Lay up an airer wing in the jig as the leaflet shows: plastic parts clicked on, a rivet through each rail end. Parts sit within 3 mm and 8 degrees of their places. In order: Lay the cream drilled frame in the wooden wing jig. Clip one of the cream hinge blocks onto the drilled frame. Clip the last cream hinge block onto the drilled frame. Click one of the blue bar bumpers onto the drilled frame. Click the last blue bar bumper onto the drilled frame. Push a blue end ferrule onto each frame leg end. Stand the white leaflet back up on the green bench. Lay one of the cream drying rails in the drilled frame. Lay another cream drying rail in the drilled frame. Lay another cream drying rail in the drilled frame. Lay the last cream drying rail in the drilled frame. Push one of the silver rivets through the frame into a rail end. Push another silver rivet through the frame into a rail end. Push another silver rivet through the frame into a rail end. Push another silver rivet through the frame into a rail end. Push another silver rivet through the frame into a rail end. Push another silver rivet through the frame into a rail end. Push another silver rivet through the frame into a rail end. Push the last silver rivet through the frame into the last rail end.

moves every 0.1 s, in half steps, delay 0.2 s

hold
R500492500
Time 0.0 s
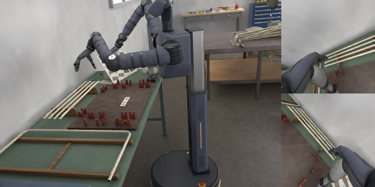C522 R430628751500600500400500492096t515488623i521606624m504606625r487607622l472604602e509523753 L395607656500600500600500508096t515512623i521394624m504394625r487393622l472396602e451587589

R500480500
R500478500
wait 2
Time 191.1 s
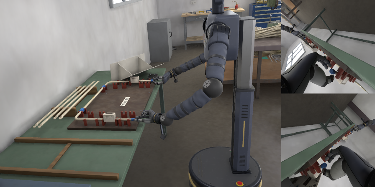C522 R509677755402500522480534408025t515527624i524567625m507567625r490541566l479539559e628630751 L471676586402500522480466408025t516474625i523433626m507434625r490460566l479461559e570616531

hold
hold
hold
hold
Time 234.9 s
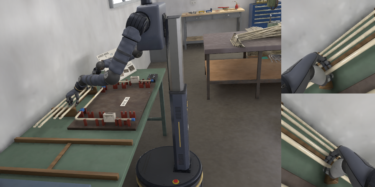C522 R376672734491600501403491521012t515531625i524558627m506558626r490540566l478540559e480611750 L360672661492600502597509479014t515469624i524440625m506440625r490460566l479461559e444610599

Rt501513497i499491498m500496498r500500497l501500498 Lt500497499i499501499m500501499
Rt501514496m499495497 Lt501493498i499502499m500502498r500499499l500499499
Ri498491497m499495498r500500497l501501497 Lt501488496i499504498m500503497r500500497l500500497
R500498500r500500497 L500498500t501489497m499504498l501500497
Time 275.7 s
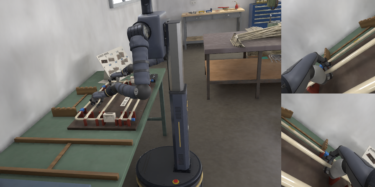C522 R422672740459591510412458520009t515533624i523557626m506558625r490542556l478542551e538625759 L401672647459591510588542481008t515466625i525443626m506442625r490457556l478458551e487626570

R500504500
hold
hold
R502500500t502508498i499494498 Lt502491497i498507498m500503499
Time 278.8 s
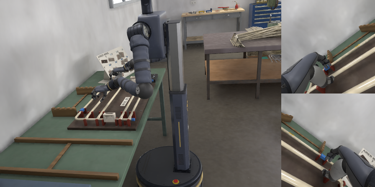C522 R428661739459591509412458520032t515524624i523570625m506570625r490540566l479539560e543621764 L408661646459591510588542481032t515477625i523430626m506430626r490460566l479461560e490624566

hold
hold
R500494500 L500494500
R500482500e500482500 L500482500e500482500
R500466500e500464498 L500466500e500464502
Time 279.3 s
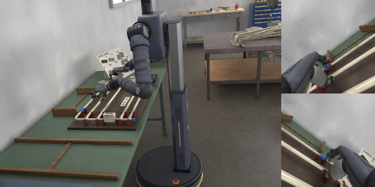C522 R428661739459591509412458520032t515524624i523570625m506570625r490540566l479539560e543621764 L408662646459591510589542481032t515477625i523430626m506430626r490460566l479461560e490624566

R500458500e500456498 L500458500e500454502
R500460500e500458498 L500460500e500458502
R500470500e500470500 L500470500e500470500
Re500486500 Le500486500
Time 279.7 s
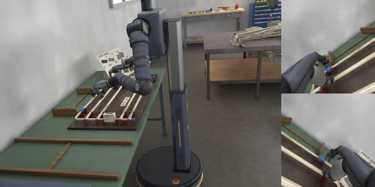C522 R428654739459591509412458520032t515524624i523570625m506570625r490540566l479539560e543612764 L408654646459591510588542481032t515477625i523430626m506430626r490460566l479461560e490615566

hold
hold
hold
hold
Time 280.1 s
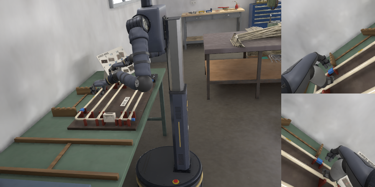C522 R428651739459591509412458520032t515524624i523570625m506570625r490540566l479539560e543611764 L407652646459591510589542481032t515477625i523430626m506430626r490460566l479461560e490613566

B497500502
B488500508
B476500516
B464499523
B454499529
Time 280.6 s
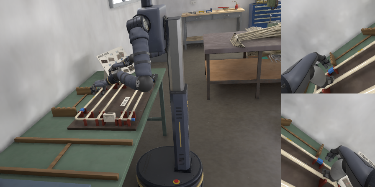C522 R428652737459591509411458519032t515524624i523570625m506570625r490540566l479539560e544611764 L409652645459591509589542482032t515477625i523430626m506430626r490460566l479461560e493614566

R507496496 L507496496 B446499534
B440498538
B436498543
L502500500 B434497544
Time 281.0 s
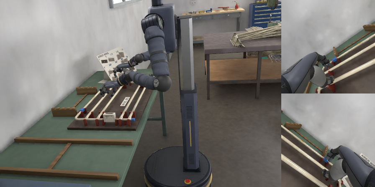C522 R441651726458591505410458511032t515524624i523570625m506570625r490540566l479539560e553611762 L430652632458591506590542489032t515477625i523430626m506430626r490460566l479461560e519613560

B434497544
B437498541
B443498536
B450498533
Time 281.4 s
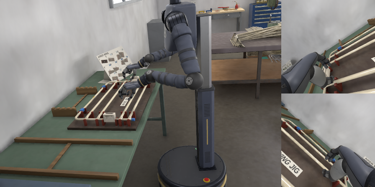C522 R464651708457590499410457498032t515524624i523570625m506570625r490540566l479539560e571611760 L466652613458591500591542502032t515477625i523430626m506430626r490460566l479461560e570613556

B459499527
B470499518
B482500511
R496502502 L494502501 B493500503
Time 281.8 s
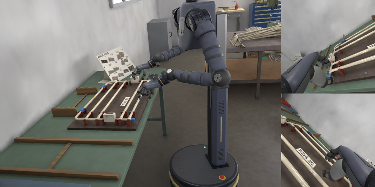C522 R479651700457590496410457490032t515524624i523570625m506570625r490540566l479539560e579611761 L489651606458590496590543510032t515477625i523430626m506430626r490460566l479461560e592613557

B497500493
L494502501498500500500 B495500481
B490500467
R506498502 L506496502 B486500455
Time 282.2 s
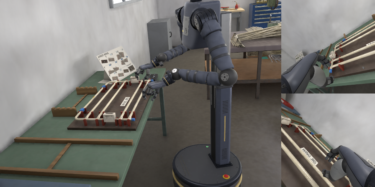C522 R483651700458590495410457489032t515524624i523570625m506570625r490540566l479539560e583611761 L494651605458591496590542511032t515477625i523430626m506430626r490460566l479461560e598613557

B482501444
R504498502 L502498502 B480501434
R500500502 L498500502 B478501428
B476502424
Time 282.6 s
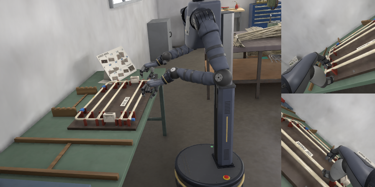C522 R497651716458591501410458503032t515524624i523570625m506570625r490540566l479539560e609610762 L494651621457590501590543497032t515477625i523430626m506430626r490460566l479461560e588614558

B475502420
B476502421
B477502425
B478502430
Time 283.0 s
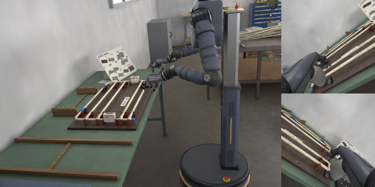C522 R519651734459591510412458520032t515524624i523570625m506570625r490540566l479539560e634610758 L497652641458590509588543480032t515477625i523430626m506430626r490460566l479461560e579614561

L497502499 B480501437
B483501446
B486501457
B490501469
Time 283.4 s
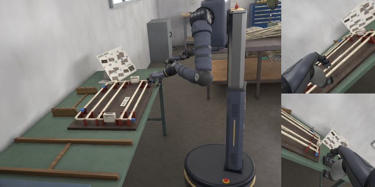C522 R546651747461591518418458538032t515524624i523570625m506570625r490540566l479539560e663610747 L505651662461590518582543462032t515477625i523430626m506430626r490460566l479461560e569614566

R497500499 L499500498 B494500483
B500500492
R494500499 L496502498 B510500491
B524500480
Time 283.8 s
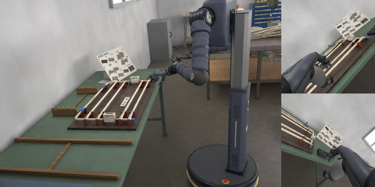C522 R560651752463590522422457546032t515524624i523570625m506570625r490540566l479539560e676610740 L511651670463590522578543454032t515477625i523430626m506430626r490460566l479461560e564614569

B537499466
R496506508 L494504509 B548498454
B557498447
B562497444
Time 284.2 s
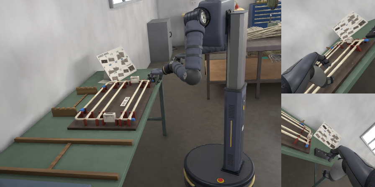C522 R558650759465590524425457550032t515524624i523570625m506570625r490540566l479539560e673611741 L505651681464590524575543450032t515477625i523430626m506430626r490460566l479461560e552614577

B563497442
B560497444
B555498450
B546498457
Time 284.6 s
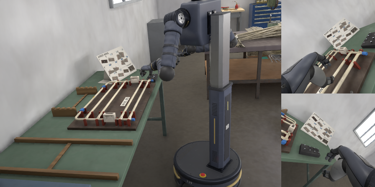C522 R555651787470591530435458563032t515524624i523570625m506570625r490540566l479539560e666610748 L489652720470590530564543437032t515477625i523430626m506430626r490460566l479461560e513614612

B535499467
B521499480
R502496494 L503496492
hold
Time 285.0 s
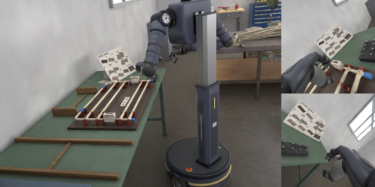C522 R557652804474591533443458570032t515524624i523570625m506570625r490540566l479539560e663610752 L483652744473591533557542430032t515477625i523430626m506430626r490460566l479461560e499614630

hold
hold
hold
hold
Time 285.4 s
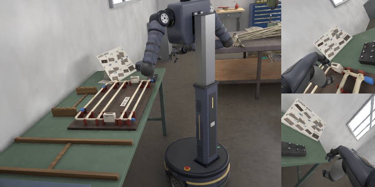C522 R557651805474590534444457571032t515524624i523570625m506570625r490540566l479539560e662611752 L483651746473590534556543429032t515477625i523430626m506430626r490460566l479461560e497614632

hold
hold
hold
hold
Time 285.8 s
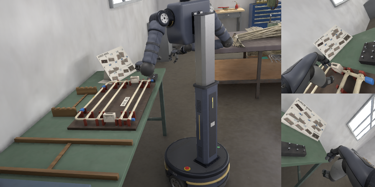C522 R557651805474591533444458571032t515524624i523570625m506570625r490540566l479539560e662611752 L483652746473590533556543429032t515477625i523430626m506430626r490460566l479461560e497614632

R490502513 L506504515497506498500t500497500i500503500m500502500
R480502530500496500500 L519506532492512494500t500494500i500506500m500506500
R463506552498492499500 L534512558483524490500
R449508574498484499500 L548518582476534485500t500495500i500506500m500506500
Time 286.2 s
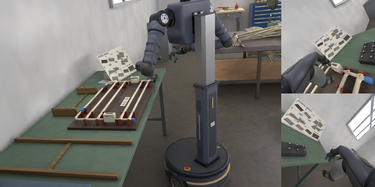C522 R557651806474590534444457571032t515524624i523570625m506570625r490540566l479539560e662611753 L484652747474591533555542428031t515476625i523430626m506430626r490460566l479461560e496614633

R443510585497470498500 L556520598472540481500t500495500i500505500m500505500
R448512581496456495500 L562524604470542480500t500499499i500502499m500501499e450504633
R465508563496450495500 L563528603471542478500t501492498i500505499m500505498r500500499l500500499
R480506543496448495500 L559532595474540481500t500498500i500501500m500501500r500500501l501500500
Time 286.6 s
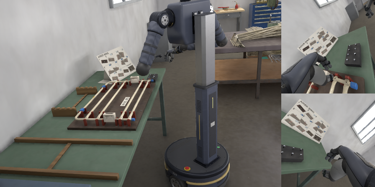C522 R545653821470591527432460561032t515524624i523570625m506570625r490540566l479539560e653606777 L495656765492598520538521410015t515469625i524439626m506438626r490460566l479461560e486617658

R495504524496454495500 L543540565481528486500t501494499i500503500m500503500r500500499l500500499
R502502511495462496500 L525548537489516492500t501489496i499506498m500505498r500500497l500499498
R502502504495468496500 L513550520495510494500t500502500i500499500m500499500r500500501l500499500
R503500502497474498500 L506540509t499505502r500500502l500500501
